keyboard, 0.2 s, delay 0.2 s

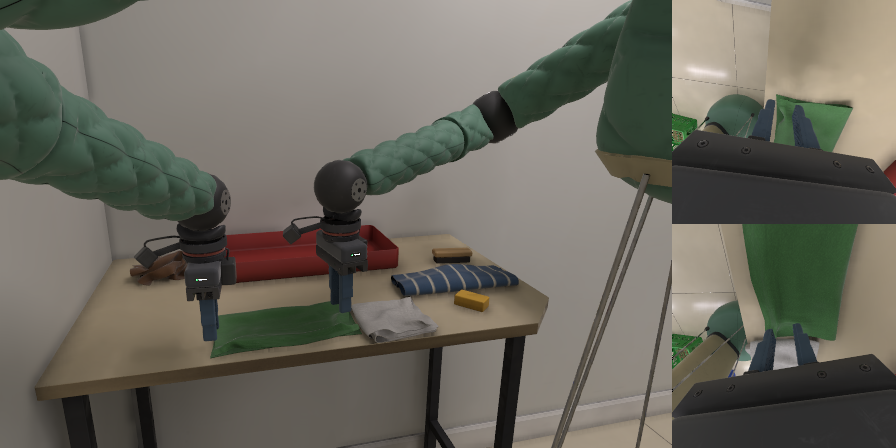R 8 365 767, 0 100 0, -43 0 90, 26. L -202 369 679, 0 100 0, -16 0 99, 26. Base. Camera 417, 0 28 96, 100 0 0

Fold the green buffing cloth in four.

R> a18 r5 w7 q7 z3 L> d1 r2 s2 e8 z4
